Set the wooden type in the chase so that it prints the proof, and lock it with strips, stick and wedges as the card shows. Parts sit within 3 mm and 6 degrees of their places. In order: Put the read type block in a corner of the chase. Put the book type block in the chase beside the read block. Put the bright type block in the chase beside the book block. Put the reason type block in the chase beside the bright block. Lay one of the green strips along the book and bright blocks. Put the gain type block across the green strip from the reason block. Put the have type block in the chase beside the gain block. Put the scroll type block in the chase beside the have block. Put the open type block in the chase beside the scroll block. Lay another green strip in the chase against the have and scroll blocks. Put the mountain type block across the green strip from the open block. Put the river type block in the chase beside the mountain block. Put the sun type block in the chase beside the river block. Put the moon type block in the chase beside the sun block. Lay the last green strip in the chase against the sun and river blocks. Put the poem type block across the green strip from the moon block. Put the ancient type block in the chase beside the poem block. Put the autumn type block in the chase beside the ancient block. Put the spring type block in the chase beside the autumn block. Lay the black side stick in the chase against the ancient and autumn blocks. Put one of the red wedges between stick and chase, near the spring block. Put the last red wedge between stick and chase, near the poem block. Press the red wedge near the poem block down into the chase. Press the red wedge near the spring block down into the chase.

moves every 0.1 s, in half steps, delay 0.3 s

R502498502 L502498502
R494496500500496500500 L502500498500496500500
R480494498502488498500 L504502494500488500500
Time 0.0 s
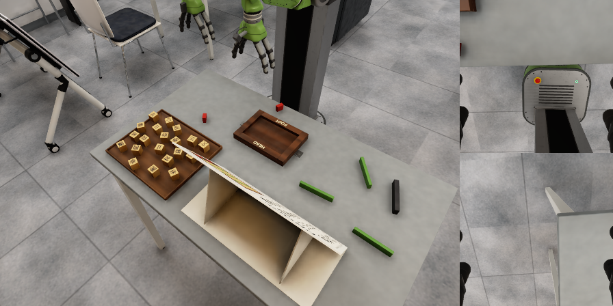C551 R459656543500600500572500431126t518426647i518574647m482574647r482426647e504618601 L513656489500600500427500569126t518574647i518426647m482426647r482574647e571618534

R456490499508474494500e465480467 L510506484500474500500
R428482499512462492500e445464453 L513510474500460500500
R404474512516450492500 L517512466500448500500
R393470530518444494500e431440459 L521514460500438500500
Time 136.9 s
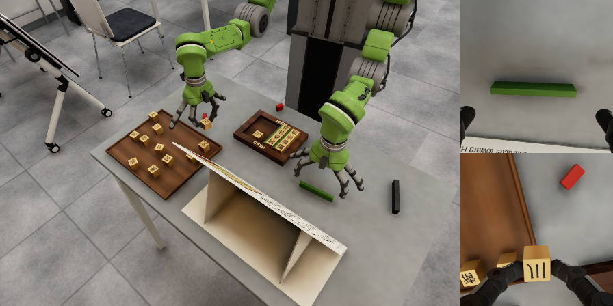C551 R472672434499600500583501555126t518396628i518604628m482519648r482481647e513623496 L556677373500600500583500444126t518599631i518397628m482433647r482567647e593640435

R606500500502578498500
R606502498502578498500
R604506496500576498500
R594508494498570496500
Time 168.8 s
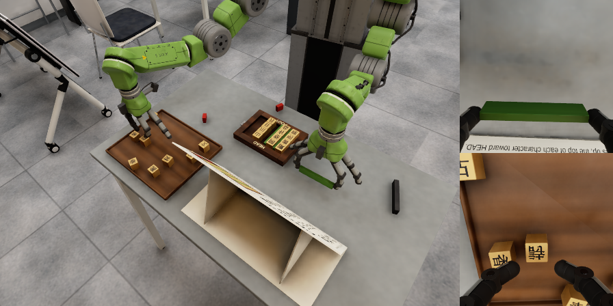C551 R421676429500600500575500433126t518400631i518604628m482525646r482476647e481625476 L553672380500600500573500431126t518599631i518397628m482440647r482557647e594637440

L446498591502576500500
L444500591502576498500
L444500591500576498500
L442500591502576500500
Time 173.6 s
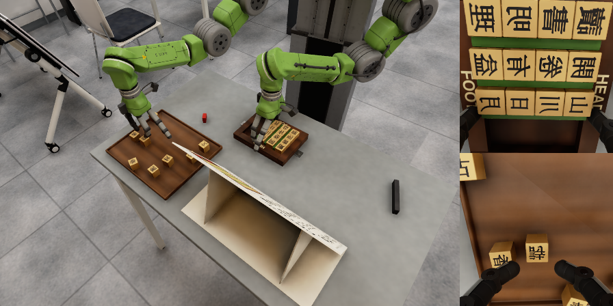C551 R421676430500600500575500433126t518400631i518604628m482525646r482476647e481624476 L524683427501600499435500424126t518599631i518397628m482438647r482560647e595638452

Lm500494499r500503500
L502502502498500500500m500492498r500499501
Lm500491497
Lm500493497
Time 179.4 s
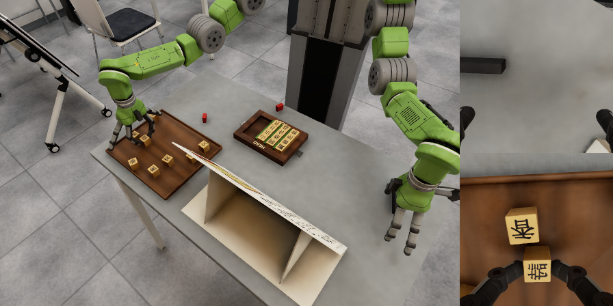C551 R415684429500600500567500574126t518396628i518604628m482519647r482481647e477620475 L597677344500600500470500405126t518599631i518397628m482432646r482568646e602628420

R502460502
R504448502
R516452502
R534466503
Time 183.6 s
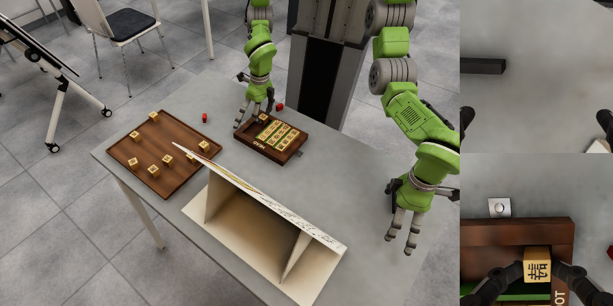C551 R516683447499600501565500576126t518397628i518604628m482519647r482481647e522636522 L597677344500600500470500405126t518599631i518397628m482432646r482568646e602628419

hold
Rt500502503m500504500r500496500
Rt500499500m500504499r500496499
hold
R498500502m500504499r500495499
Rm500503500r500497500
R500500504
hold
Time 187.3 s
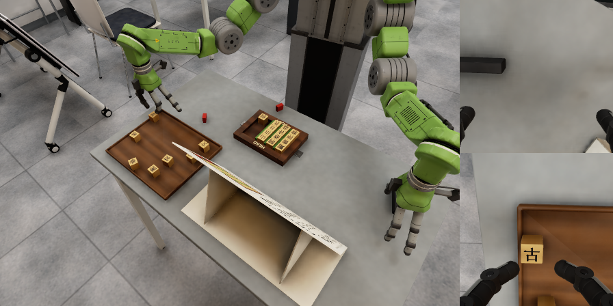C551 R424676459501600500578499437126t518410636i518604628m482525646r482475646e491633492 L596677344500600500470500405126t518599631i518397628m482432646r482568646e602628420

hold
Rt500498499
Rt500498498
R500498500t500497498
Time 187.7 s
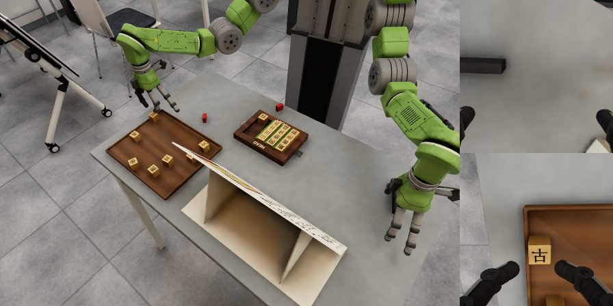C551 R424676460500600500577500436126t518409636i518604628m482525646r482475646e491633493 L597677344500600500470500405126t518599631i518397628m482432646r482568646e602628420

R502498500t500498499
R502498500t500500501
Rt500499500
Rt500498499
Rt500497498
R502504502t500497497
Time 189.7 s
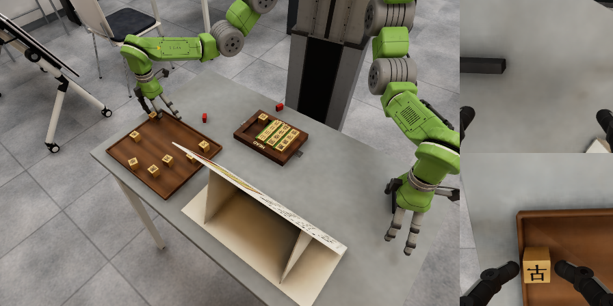C551 R424684459500600500576500435126t518399630i518604628m482525646r482475646e492636493 L597677344500600500470500405126t518599631i518397628m482432646r482568646e602628420

Rm500495499r500505499
Rt500497497
Rm500494499r500506499
Rr500507498
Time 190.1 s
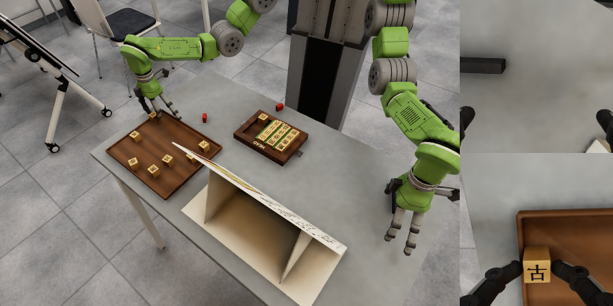C551 R424684459500600500576500435126t518398630i518604628m482520647r482480647e492636493 L597677344500600500470500405126t518599631i518397628m482432646r482568646e602628420

Rm500493498
Rt500501501m500492498r500508498
hold
hold
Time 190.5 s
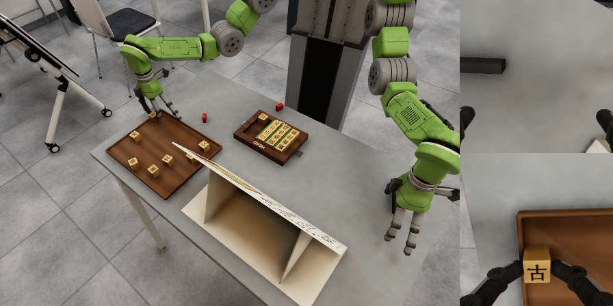C551 R424684459500600500576500435126t518396628i518604628m482520647r482481647e492636493 L597677344500600500470500405126t518599631i518397628m482432646r482568646e602628420

R502488500
R502476500
R502460502
R502450502500498500500
R508452498500490500500
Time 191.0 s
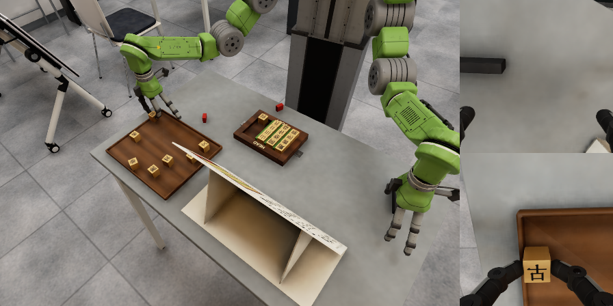C551 R424683459500600500576500435126t518397629i518604628m482519647r482481647e492635493 L597677344500600500470500405126t518599631i518397628m482432646r482568646e602628420

R518464492500480500500
R534482483502462498500
R546494475502446498500
R555498469500436500500
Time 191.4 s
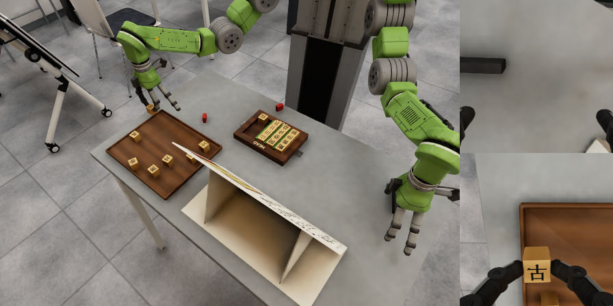C551 R426673458499600500580500441126t518397629i518604628m482519647r482481647e492632492 L597677344500600500470500405126t518599631i518397628m482432646r482568646e602628420

R561498465500428500500
R563500465500424500500
R563500465500426498500
R563500465500426498500
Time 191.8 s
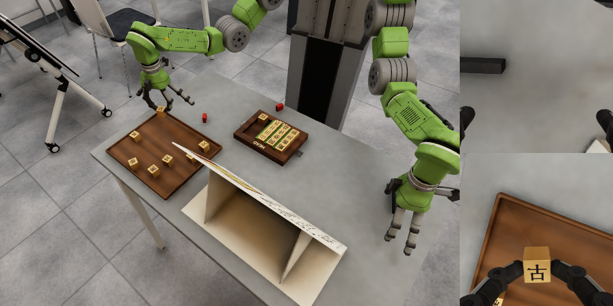C551 R437672451500600501599501483126t518397629i518604628m482519647r482481647e498631492 L597677344500600500470500405126t518599631i518397628m482432646r482568646e602628420

R565500467500426498500
R567500467500424498500
R569500469500424500500
R571500471500426500500
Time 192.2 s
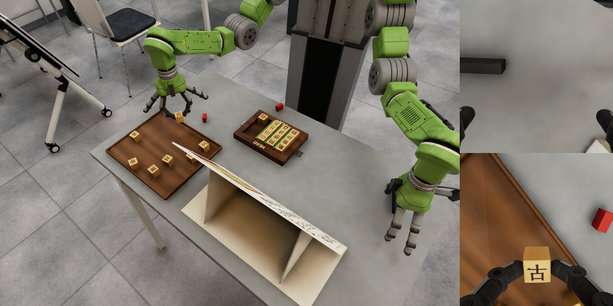C551 R451672443500600501592500538126t518397629i518604628m482519647r482481647e505630493 L597677344500600500470500405126t518599631i518397628m482432646r482568646e602628420

R574498475500426498500
R574498479498426498500
R576500480498426498500
R580500484500426498500
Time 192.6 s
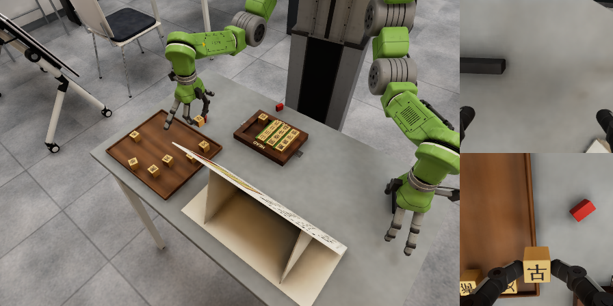C551 R466672436499600501557499582126t518397629i518604628m482519647r482481647e512629495 L597677344500600500470500405126t518599631i518397628m482432646r482568646e602628420

R580498488500426500500
R582498494500426500500
R584500498500426498500
R584502504500426498500
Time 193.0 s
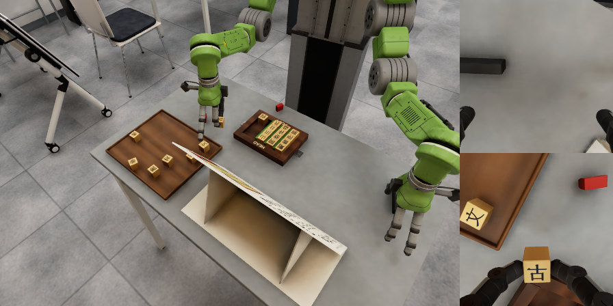C551 R483672432498600501505499600126t518397629i518604628m482519647r482481647e517628499 L597677344500600500470500405126t518599631i518397628m482432646r482568646e602628420

R582504510500426498500
R576508512500434498500
R566508513498444498500
R546506513500460498500
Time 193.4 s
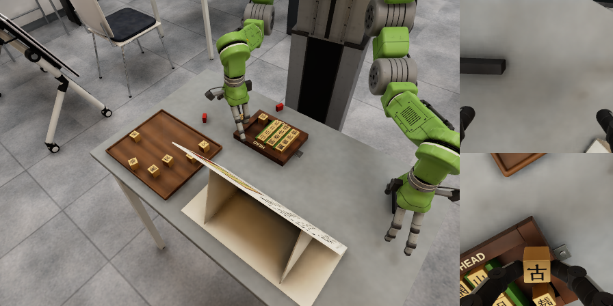C551 R501672433498600500450499587126t518397629i518604628m482519647r482481647e520626506 L597677344500600501470500405126t518599631i518397628m482432646r482568646e602628419

R528504509500476498500
R512502506500488498500
hold
hold
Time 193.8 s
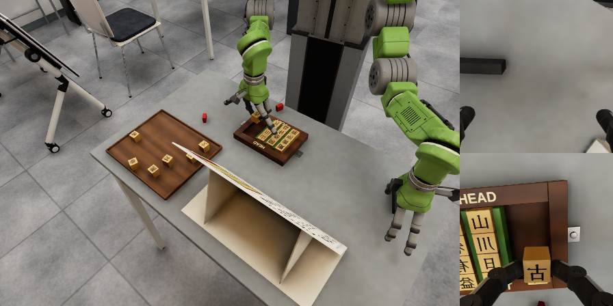C551 R512674435498600500426499567126t518397629i518604628m482519647r482481647e521626510 L597677344500600500470500405126t518599631i518397628m482432646r482568646e602628419

hold
R500500502
hold
R500508502
R498516502
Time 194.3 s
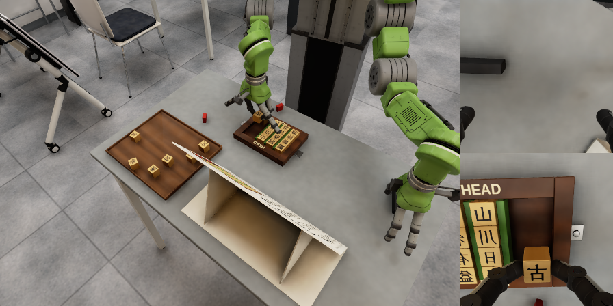C551 R512674435499600500424499565126t518397629i518604628m482519647r482481647e521626510 L597677344500600500470500405126t518599631i518397628m482432646r482568646e602628419

R498524502
R498530502
R500528502
R500522502498502500500
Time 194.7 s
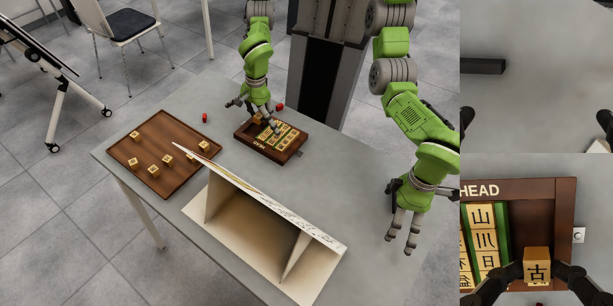C551 R512677435499600500424499565126t518397629i518604628m482519647r482481647e521627511 L597677344500600500470500405126t518599631i518397628m482432646r482568646e602628419

R500516504
R500508504
hold
hold
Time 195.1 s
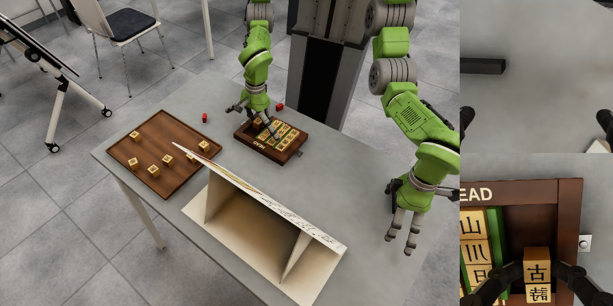C551 R512682435499600499425500566126t518397629i518604628m482519647r482481647e521629511 L597677344500600500470500405126t518599631i518397628m482432646r482568646e602628419

R498502502t500501501m500505500r500496500
Rt500499499r500496499
hold
Rm500505500r500496499
Rm500507501r500497501
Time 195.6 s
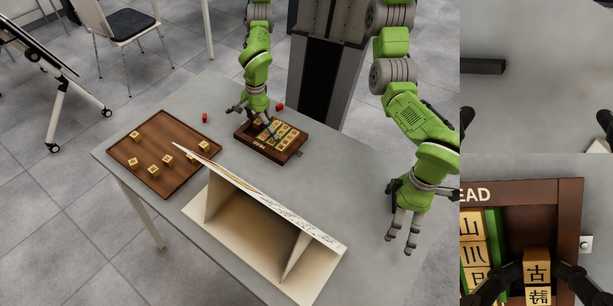C551 R512683435499600499425500566126t518397629i518604628m482520647r482479647e521630511 L597677344500600500470500405126t518599631i518397628m482432646r482568646e602628419

hold
Rr500498501
R500500502m500504501r500498501
Rm500502501
Rt500501500m500500501r500497501
Rm500499501
Rt500501501m500498501r500496501
R500500502t500502502r500495501
R500492502m500500501
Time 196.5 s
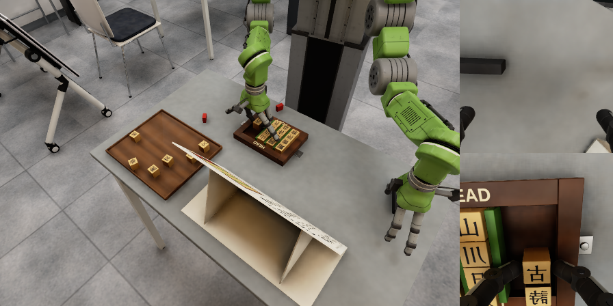C551 R512683435499600499425500566126t518397628i518604628m482522647r482477647e521630511 L597677344500600500470500405126t518599631i518397628m482432646r482568646e602628419

R500482502t500501500m500502501r500494501
R498470500t500500501r500496501
R490460498500504500500m500502499r500501499
R470464491500516500500m500503499r500503499
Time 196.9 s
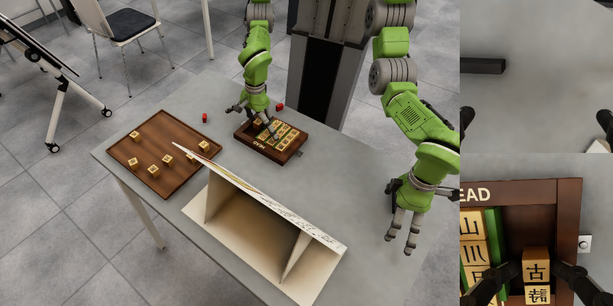C551 R512681435499600499425500566126t518399630i518604628m482521648r482473648e521629511 L597677344500600500470500405126t518599631i518397628m482432646r482568646e602628419

R448476481500528500500t500499499
R423488472500540500500t500498498m500502499r500502499
R405496464500550500500
R395500462500554500500
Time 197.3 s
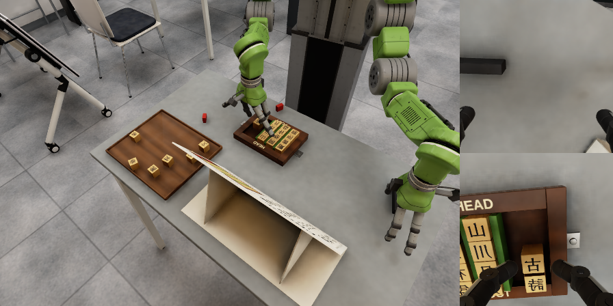C551 R506674432499600499433500574126t518398630i518604628m482524647r482474647e521627507 L597677344500600500470500405126t518599631i518397628m482432646r482568646e602628419

R393500462500556500500
R393498462500558502500
R393498460500558502500
R393498460500558502500
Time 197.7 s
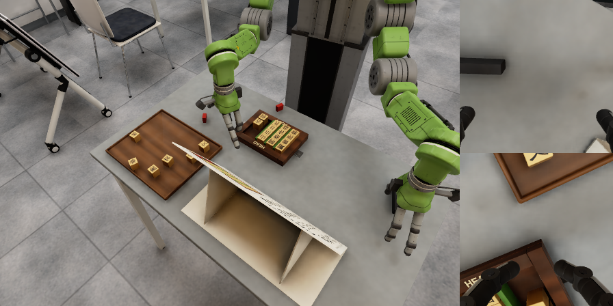C551 R484674424500600500466500594126t518397628i518604628m482524647r482476647e515627493 L597677344500600500470500405126t518599631i518397628m482432646r482568646e602628420

R395498462498558502500
R397500462498556502500
R399502462498556502500
R407506464498552502500
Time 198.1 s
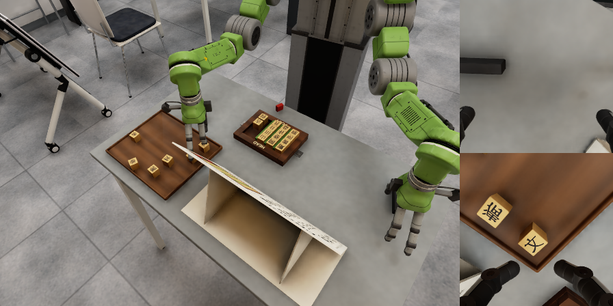C551 R464674416500600501503499600126t518396628i518604628m482524647r482476647e506625482 L597677344500600500470500405126t518599631i518397628m482432646r482568646e602628420

R423508470498544502500
R448506479498532502500
R470504489498520502500
R488502496
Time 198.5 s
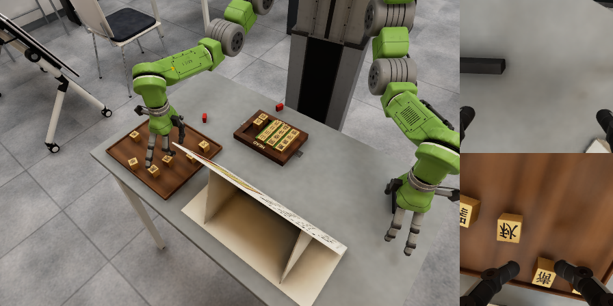C551 R442676407501600501545499589126t518396628i518604628m482524647r482476647e489620467 L597677344500600500470500405126t518599631i518397628m482432646r482568646e602628420

R498498500
hold
hold
R498510496498488500500
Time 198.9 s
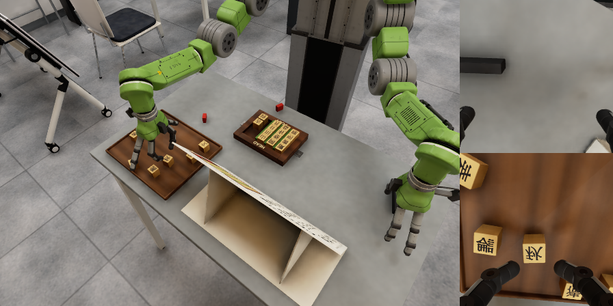C551 R437676406501600501553499585126t518396628i518604628m482524647r482476647e486619465 L597677344500600500470500405126t518599631i518397628m482432646r482568646e602628420

R496520494500478500500
R498528498500484500500
R500530500
R500526504
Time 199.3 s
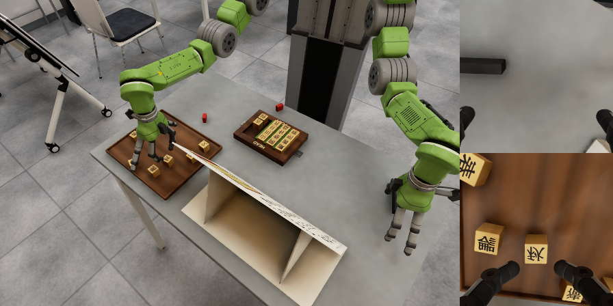C551 R437679405500600501545499589126t518396628i518604628m482524647r482476647e486619464 L597677344500600500470500405126t518599631i518397628m482432646r482568646e602628420

R500516502
hold
R502502502
hold
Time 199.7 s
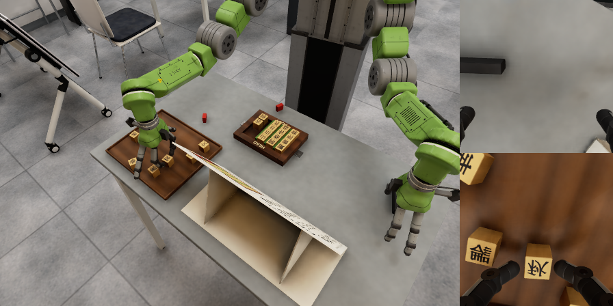C551 R437684405500600500543500590126t518396628i518604628m482524647r482476647e485620464 L597677344500600500470500405126t518599631i518397628m482432646r482568646e602628420

hold
Rt500504504m500496501r500504501
Rt500501500r500504500
Rt500500499m500496500r500505500
Rm500494499r500506499
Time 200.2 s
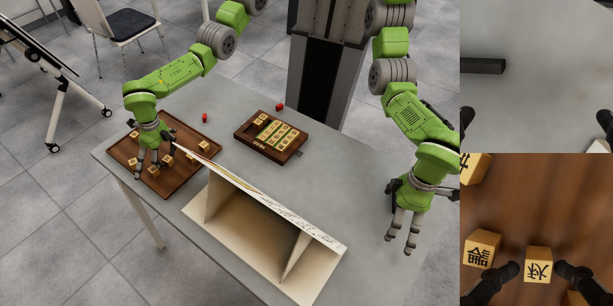C551 R437685405500600500544500590126t518397628i518604628m482524647r482476647e486620465 L597677344500600500470500405126t518599631i518397628m482432646r482568646e602628420

Rt500501500
Rm500494499r500505499
Rt500502502r500506499
Rt500503502m500494499
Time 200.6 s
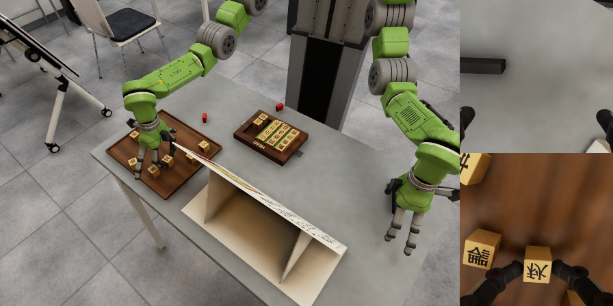C551 R437685405500600500544500590126t518397628i518604628m482521647r482480647e486620465 L597677344500600500470500405126t518599631i518397628m482432646r482568646e602628420

Rt500503502m500494499
Rt500502502m500493498r500507498
Rt500503502m500492497
hold
R500496502
R500488502
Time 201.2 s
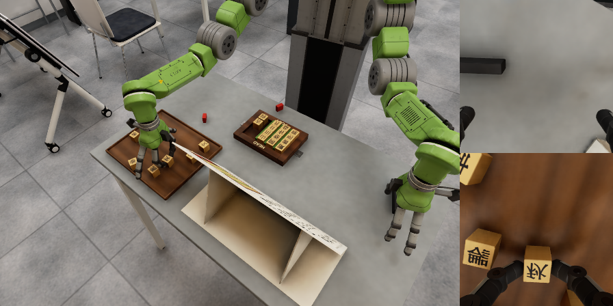C551 R437685405500600500544500590126t518402632i518604628m482519647r482481647e486620465 L597677344500600500470500405126t518599631i518397628m482432646r482568646e602628420

R502478502
R502460504
R502446504
R514450510500508500500
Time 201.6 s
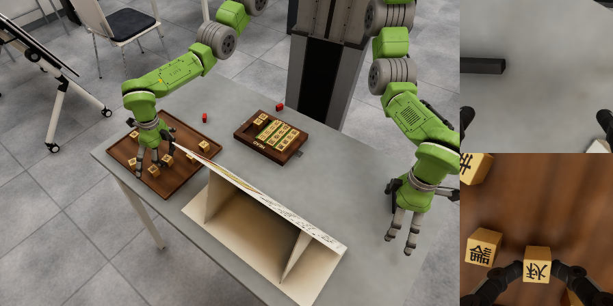C551 R437683405500600500544500590126t518404633i518604628m482519647r482481647e486620465 L597677344500600500470500405126t518599631i518397628m482432646r482568646e602628420

R530464517500520500500
R557482529500538500500
R581492540502554500500
R601500550502566498500
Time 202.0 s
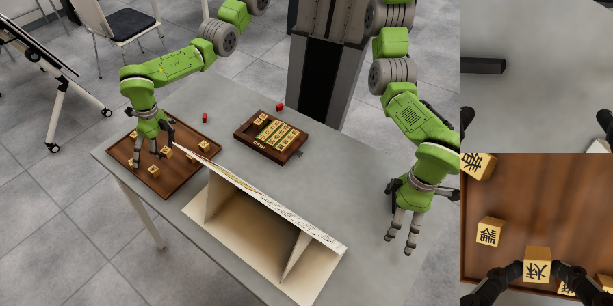C551 R440673406500600499549501587126t518404633i518604628m482519647r482481647e488619467 L597677344500600501470500405126t518599631i518397628m482432646r482568646e602628420

R611500554502572498500
R615502556502576498500
R617502554502578498500
R619504552502576498500
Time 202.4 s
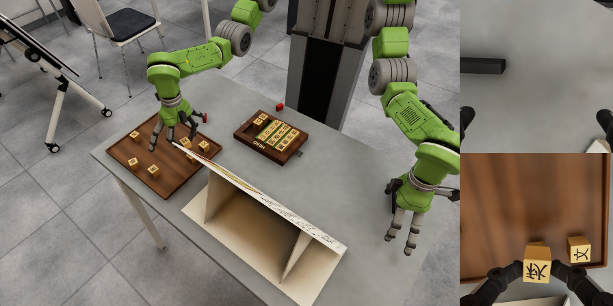C551 R460672416499600499583501556126t518404633i518604628m482519647r482481647e502628479 L597677344500600501470500405126t518599631i518397628m482432646r482568646e602628420

R619504550502576496500
R619504550502576496500
R615506548502576498500
R605510542502570498500
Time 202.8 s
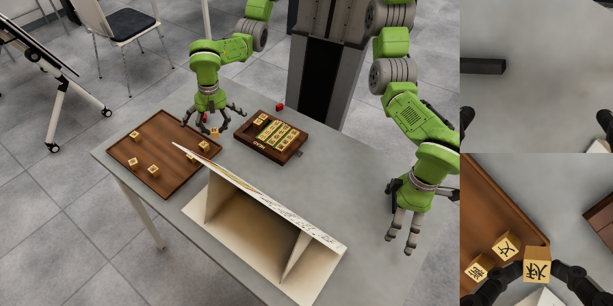C551 R485672426499600499600501503126t518404633i518604628m482519647r482481647e515634494 L597677344500600501470500405126t518599631i518397628m482432646r482568646e602628420

R591512534502560496500
R565512525500542496500
R540508517500526498500
R518504510502512498500
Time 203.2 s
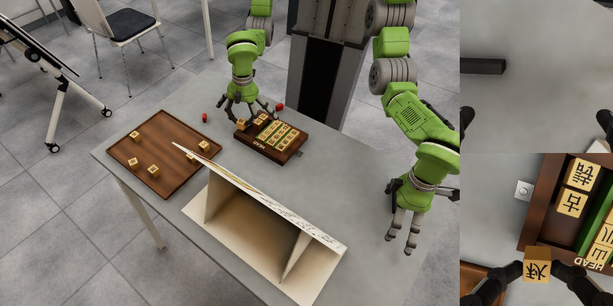C551 R507673435499600500589501454126t518404633i518604628m482519647r482481647e520638506 L597677344500600500470500405126t518599631i518397628m482432646r482568646e602628419

hold
R500500502500500498500
hold
hold
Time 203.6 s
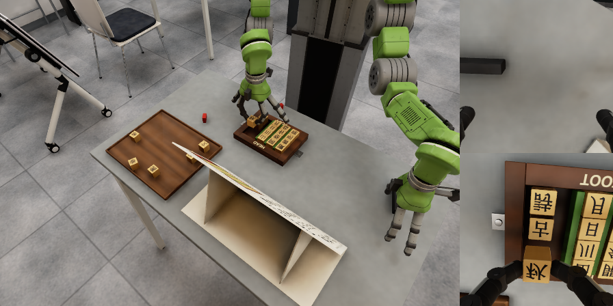C551 R513674437499600500582501443126t518404633i518604628m482519647r482481647e521639508 L597677344500600501470500405126t518599631i518397628m482432646r482568646e602628419

hold
hold
hold
R500500504
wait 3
R498508502
